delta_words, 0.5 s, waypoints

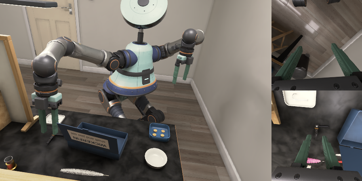R -269 426 437, -2 98 -18, 99 0 -12, 30. L 268 362 805, 0 100 0, 78 0 63, 80. Camera 473, 4 49 87, 100 -8 0

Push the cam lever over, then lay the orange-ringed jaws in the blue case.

R left 2 down 29 near 4 tipaway 0 L right 0
